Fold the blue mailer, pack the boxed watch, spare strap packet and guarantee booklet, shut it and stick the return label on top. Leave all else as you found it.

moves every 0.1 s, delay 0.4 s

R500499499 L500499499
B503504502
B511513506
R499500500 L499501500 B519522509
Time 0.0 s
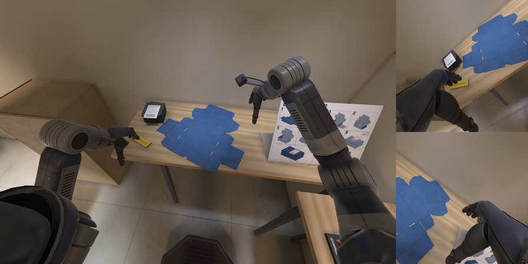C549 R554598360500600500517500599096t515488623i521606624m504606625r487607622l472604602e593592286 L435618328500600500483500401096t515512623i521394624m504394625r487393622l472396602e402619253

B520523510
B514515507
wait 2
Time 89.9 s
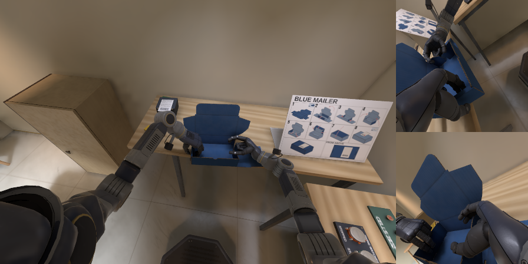C549 R540650355402518507505490599051t515512625i524578625m507578625r490540567l478539559e581628251 L493656349496600502400496505025t515473625i524433625m507433625r490459573l479461560e433622290

Lm499500500r501502492
Rt498505500i500499500m499498500r500500497 Lr500501496
Rt498501500i500502500r500500497l500500498 Lr500500498
Rt497499500m498501500l500501498 L499500500r500500498
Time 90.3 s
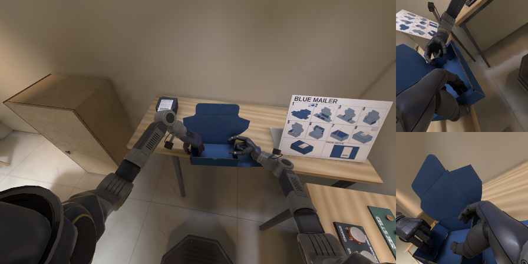C549 R540650355402518507505490599047t517515624i523577625m507578625r490540566l478539559e580628251 L493656349496600500400496505026t514474625i524433625m507433625r489458575l479461560e432622290

Rt497498500i500502500r500501498l500501499 Lr500500498
Rt497498500r500501500l500500501 Lr500500498
Rt497498500r500501501
Rt497498500r500500502l500500502 Li500501500m501501500
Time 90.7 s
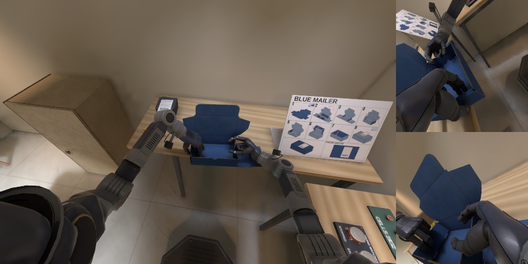C549 R540651355402518507505490599040t518520624i523575625m508577625r490540563l479539556e580629251 L493656349496600500400496506026t514474625i524432625m506432625r490459569l479461560e432622290

Rt497498500 L500502500500500501500t501502500i500499500m501499500
Rr500500502 L502504500501500504500m501498500
Rt497498500l501500501 L503506500501500507500t500503500i500497500m500496500
Rr500500501 L504507499501500511500t500502500
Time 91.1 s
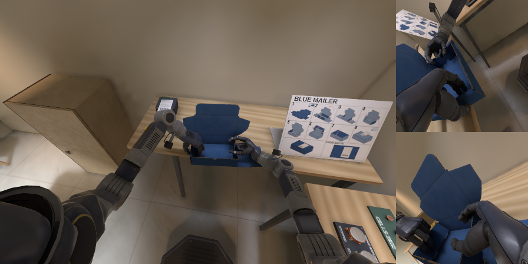C549 R540651355402518507505490599043t518519624i523577625m508578625r490541562l478539556e580628251 L493655349496600500400496506027t514474625i524432625m506432625r490459567l479461560e432622290

L505508499501500515500i499498500
Rm498500501 L505506499501500517500
L504505499501500516500t500499500i500501500m500502500
Ri500501500 L503504500500500513500
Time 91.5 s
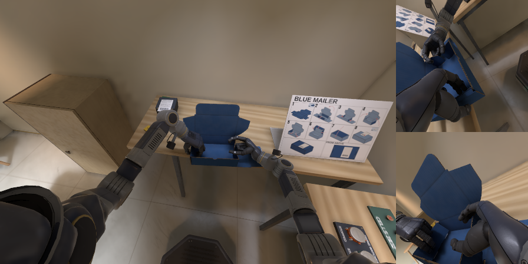C549 R540651355402518507505490599044t518518624i523577625m508578625r490541564l479540558e580629251 L494657349488599501401488505032t515476625i524430625m507429625r490459567l479461560e434620292

Rr500500501l500499501 L502503500500500508500i501500500m499500500
L500502499t501487497i500505499m500504499r500500498l500500499
L499501499t502473492i499511497m499510496r500500497l500500497
Lt504462485i498518495m499517494
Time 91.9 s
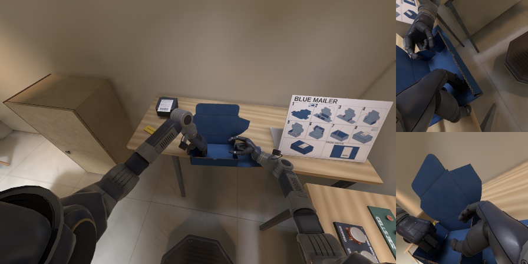C549 R540651355402518507505490599045t518518624i523577625m508579625r490541564l479540558e580629251 L495660349465594502407465505033t515477625i523429625m507429625r490459567l479461560e438616298

L500501499t503467486i498516495m499515494r500500497l501500497
L501500499500501499500t502473488i498513496m500511496r500500497l501499498
L501500500t501474488i498511496m500510496l501499498
L500501500500500498500t502473488i499512496m500511496r500500497l500500498
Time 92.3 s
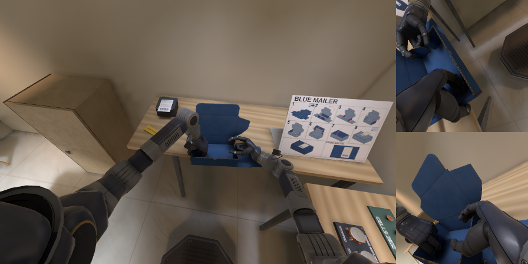C549 R540651355402518507505490599046t518518624i523578625m508579625r490541565l479539559e580628251 L494660349460592502408460505017t516467622i523435624m506435623r490459565l479461558e439616299

Lt501472487i499513496m500512496r500500497l500500498
L499501500t501471486m500512495l500500498
L498501500500500497500r500499497l500499498
L497500499499500493500m499513494l500499498
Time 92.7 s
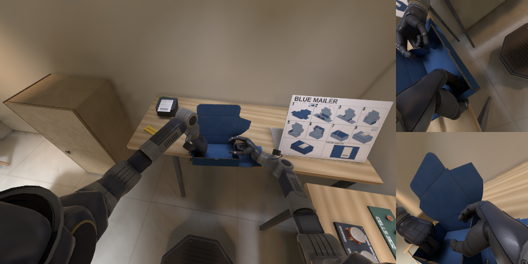C549 R540651355402518507505490599046t518517624i523578625m508580625r490541565l479539559e580628251 L494660349461592502408461506007t517462622i522441623m506440622r490459562l479460555e438616298

L495499499499500489500e490505491
L494498500499499485500t501472486i498514494r500499498l500499499
L494497500499499485500t501471486i497516494m500515493l500499499
L494497501499499487500
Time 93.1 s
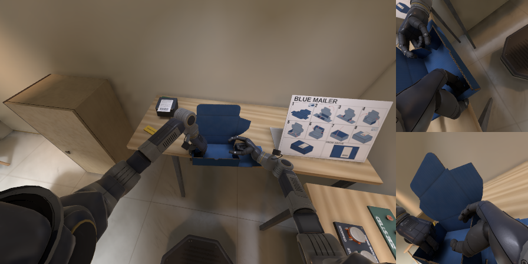C549 R540651355402518507505490599046t518517624i523578625m508580625r490541565l479539559e580628251 L493660349465594503406465506006t517462622i523441624m506441623r490458559l479460553e436617297

L496498501499499491500
Lt501469484m498512494
hold
L498499500500499498500
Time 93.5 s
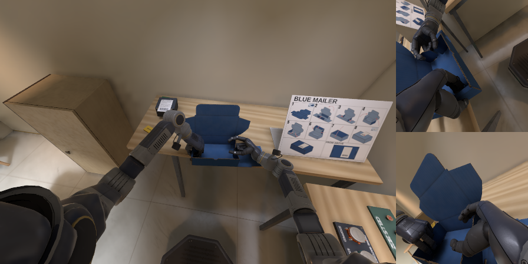C549 R540651354402518507505490599046t518517624i523578625m508579625r490541565l479539559e580628251 L493659349484599501402484506004t516462622i523443624m507443623r490456556l478458551e433621291

hold
hold
L497503500t501471486i500511495m499510494
L497506500499499498500t500478490i500507497m499507496
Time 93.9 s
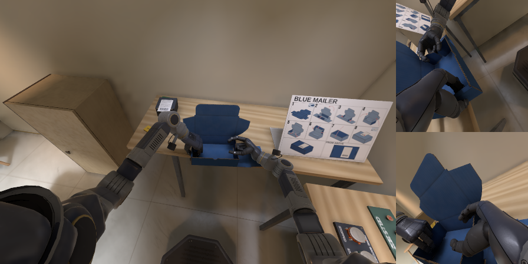C549 R540651354402518506505490599046t518517624i523578625m508579625r490541565l479539559e580628251 L492659349488599501401488507004t515462623i522444624m507444623r490456556l478458551e432621291

L496511500t499482493i500505498m499505497
L496515500499499498500t498485495i500502499m500503499
R499504500 L495518500t501486495i499503499m500501500
R499502500 L494521500498498498500t501487495i500502499
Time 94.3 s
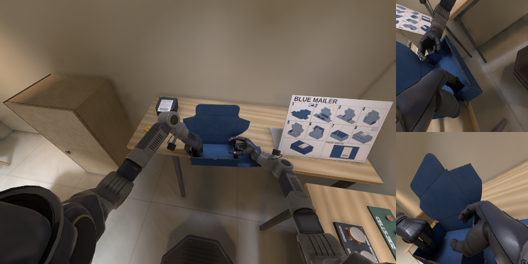C549 R540651355402518506505490599045t518518624i523578625m508579625r490541565l479539559e580628251 L492659349489599502401489507004t515463623i523444624m506444622r490456556l478458551e432621291

L494521499t501487496i500501500m500499501
L493520499t501487496
R498503501 Lt501487496i500499500
Lt500487496r499500502
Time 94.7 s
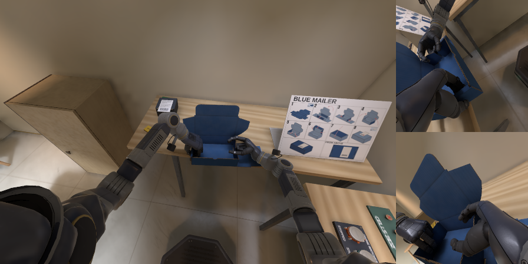C549 R540651355402518506505490599045t518518624i523578625m508579626r490541565l479539559e580628253 L493660350490599504401489507006t515465624i523444623m506445622r490456555l478458550e432621292

Lt500488496m500499500
hold
L492518499t500491498i500498501m500498501r500500503l500501501
Lt500497500i500495502m500496502r500502508l501501503
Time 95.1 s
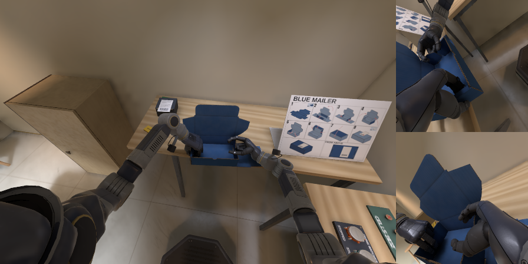C549 R539651355402517506505490599045t517518624i523578625m507579626r490541565l479539559e580629252 L493661351489599505401489507008t516467624i523444623m506444623r490457553l478458550e432622291

Lt499502500i501494502m501495502r500504509l501502508
Lt499502500r500502510l501502505
L492518499495498498500r500502512l500501503
L492517499i500499500m500499500r500501514l500500502
R498502501 L492516499t500501500i500498500m500498500r500501515
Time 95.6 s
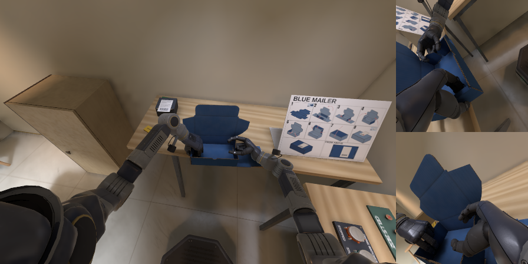C549 R539651355402517506505490599045t517518624i523578625m507579626r490541565l479539559e579629252 L493661351490599505401489507014t516468625i523440625m506440625r490458553l478460554e432622291

R498498502 L492513499r500501516l501500502
R499492502 L493508499495499498500t500503500i500497500m500497500r500500516
R499482502e506499495 L494499499495499496500t500502500r499499516l501500501
R499476501t500498500r500500501l500500501 L496490499495499496500t500502500i500498500m500498500r499499515
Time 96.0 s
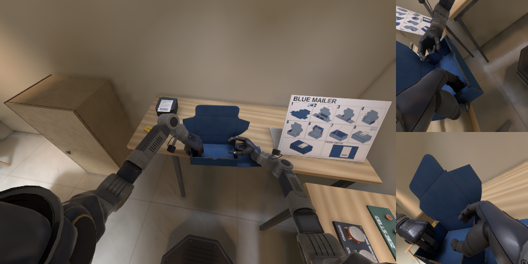C549 R539651355402517506505490599045t517518624i523578625m507578626r490541565l479539559e580629252 L493661351491599505401491507017t515470624i524437625m507437625r490459555l478461558e432622290

R499477500 L499480500496499496500r499497514
R500483498t500498500i501502500m500501499 L503471499498499496500r500497509
R505490496500499497500 L510470500499500497500r500500498
R510496495500498493500t500497500i500504500m500503500 L519476501499500497500i500501500r500501493
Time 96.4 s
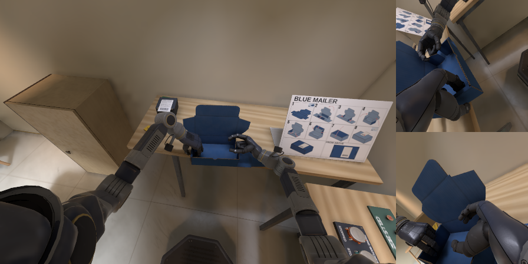C549 R540644354402517506505491600046t515517624i523578625m506578626r490541565l479539559e582628249 L492657349494600502400494506023t515472624i524434625m507434625r490460570l479461559e432622289

R517498494500497488500 L529488505r500502492
R522499492500497484500t500496500i500503500m500504500 L536501508
R525499491500497483500t500496500i500503500m500504500 L530513507r500500498e513493512
R525498490499496482500t500496500e523487499 L518522504r500500498
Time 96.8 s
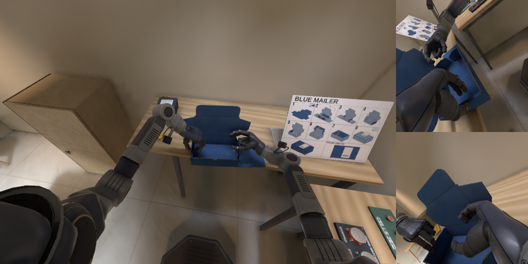C549 R542639353403523505503491600050t515514624i524580625m506579625r490541566l479539560e584627248 L497645350500600500400500506024t515472624i524434625m507434625r490459573l479461559e433619293

R524498490499496482500t500496500i500504500m500504500e523485500 L507529501r500500498
R523498490500496482500t500497500e520485500 L501533499r500500498
R523498491500496482500t500496500i500504500m500504500e519485500 L499530499r500500498
R524498491500496482500 L499524499
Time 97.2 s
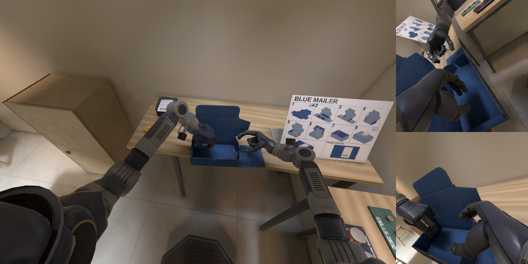C549 R552639349411547500496492600059t515510624i524584625m506584625r490541566l479539560e592623246 L509650352500600499400500506023t515472624i524435625m507434625r490459569l479461559e438616298

R523499491499496482500t500496500i500504500m500504500 L500517499
R521499491499496483500 L499511499
R517499493500497487500t500497500i500503500m500503500 L498510499t499499500
R511500497500498490500t500497500i500503500m500503500 Lt499498500
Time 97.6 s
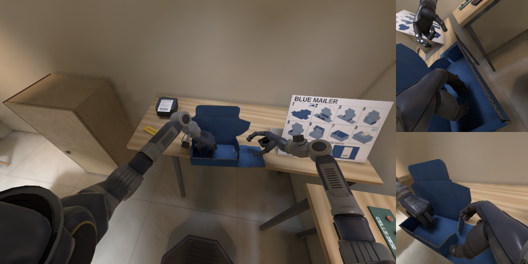C549 R564640345428569495489495599067t515506624i524588625m506588625r490541566l479539560e601617245 L510663353500600500400500506023t515472624i524435625m507434625r490460567l479461559e440619295

R505503502500498492500 Lm500501500
R502504505500498492500t500497500i500503500m500503500
R502507509499498488500t500497500i500503500m500503500
R502510512499497484500t500497500m500503500 Lm499500500
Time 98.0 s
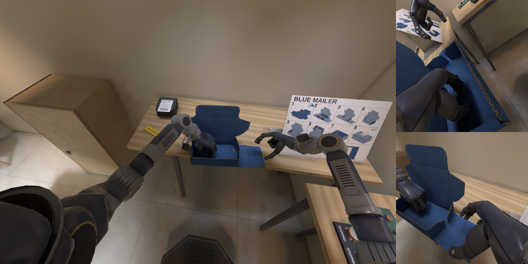C549 R572640343443582492484498599073t515503624i524591625m506591625r490541566l479539560e605614246 L510664354500600500400500505024t516473624i524435625m507434625r490460566l479461559e440619296

R502512513500496482500t500496500i500504500m500504500e507485517 Lt498497500
R503511513500496482500 Li500499500
R503511513500497482500t500495500i500505500m500505500
R503512513500497481500t500497500m500503500 Lt498497500i499500500
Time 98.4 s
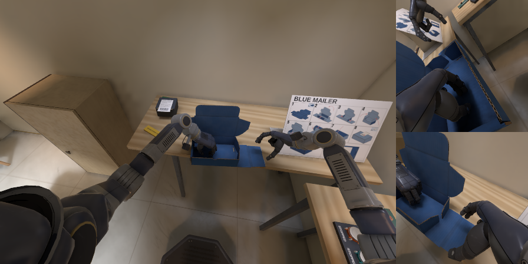C549 R575644346460591489480503598081t515499624i524595625m506595625r490541566l479539560e608609251 L510664354500600500400500505024t516473624i524435625m506435625r490460566l479461559e440619296

R502512513500496481500t500496499i500503500m500505500 L499510498m501500500
R502512513500496482500t500497500i500503500
R503514512500497482500t500495499i500504500m500505500 Lt497497500
R503514511500497483500t500498500i500502500m500502500
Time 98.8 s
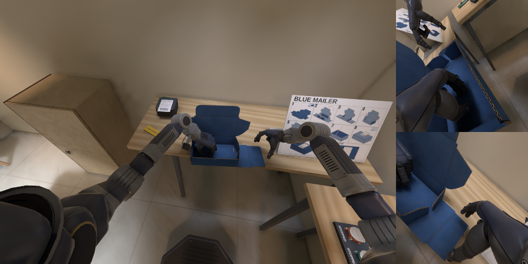C549 R577650352488598487476510597091t515493624i524600625m506600625r490541566l479539560e609603259 L510664354500600500400500505023t516472624i524434625m506434625r490460566l479461559e441619296

R502515507500497487500t500498499i500502499m500503500e495494514 Li500500501
R501517503500498492500
R500516500500499496500 Lt497497500
R499513497i500503499
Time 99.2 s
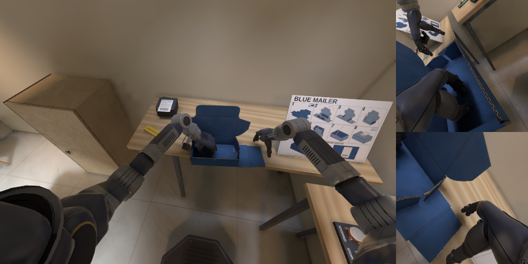C549 R580655357516598487474517595096t515489623i524605625m506605625r490541566l479539560e607600267 L510664354499600500400499505023t516472625i523434625m507434625r490460566l479461559e441619296

R500507494500499500500 Li501499500
R501503491
R502502487500498500500i500503499 Lt496496499
R502502485499497500500 L499510499500501500500
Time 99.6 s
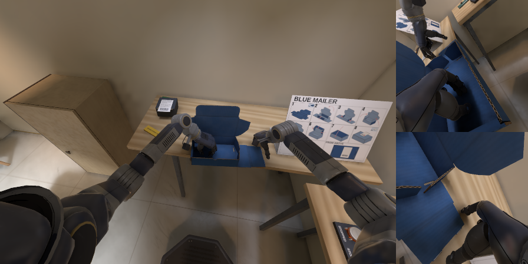C549 R580662358524596487474519595096t515488623i524602625m506606625r490541566l479539560e605600268 L510664354500600500400500505023t516473625i523435626m507434625r490460566l479461559e441619296

R502502487499497500500m500498501 L499510498500503499500
R501501489499497500500i501497501 L499510499500503499500
R500500494 L499510499500503500500
R500497499i502494502 L499510499500503500500t495497499
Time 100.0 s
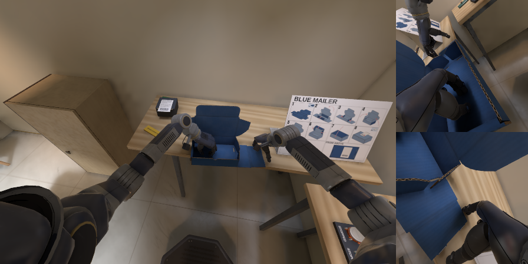C549 R581662353524596489471518594096t515488623i523609623m506608625r490541566l479539560e607602263 L510664354499600500400499506023t516472625i524435626m507434625r490460566l479461559e441619296

R501490506i502495502
R501483510i502495502e503487512
R500484509i500500501 L499510499
R500489507 Lt494496499i500499500
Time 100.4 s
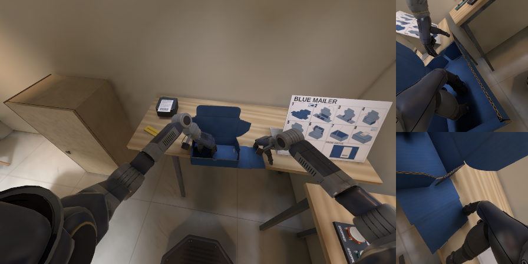C549 R582662351524596490468518593096t515488623i523608623m506606626r490541566l479539560e608602261 L510664354500600500400499510023t516472625i524434626m507434625r490460566l479461559e441618297

R500494504m500501499
hold
hold
Ri500502499
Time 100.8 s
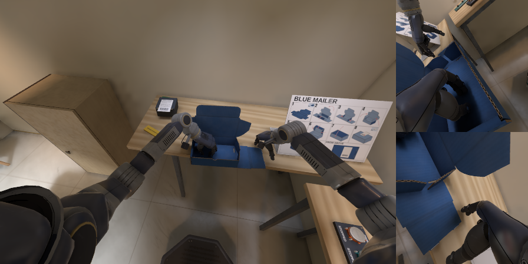C549 R582655354524596489468519593096t515488623i524604625m506606626r490541566l479539560e609598265 L510664354500600500401500510022t516472624i524435625m507434625r490460566l479461559e441618297

Lt495498499
Lm499500500
R500501500i500503499
hold
Lt496498500
Lt498499500
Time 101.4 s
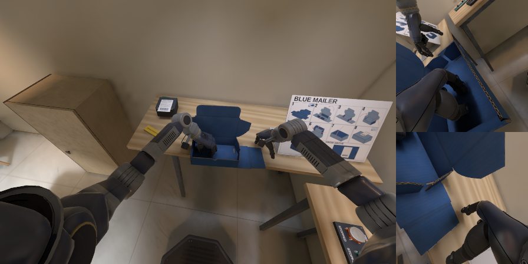C549 R582655355524596489468519593096t515488623i524602625m506607625r490541566l479539560e609598265 L510664354500600500401500510022t514471624i524435625m506435625r490460566l479461559e441618297

R500500501 Lt501496500i500501500m500502500r500500498l500500499
Lt502493499i499503500m500503499r500500497l500500497
hold
Lt501494499r500500497
Rt500501501i500499500m500498500 Lt501497499m501499500r500500497l501499498
R499500497501499501500 Lt501498500i500501500
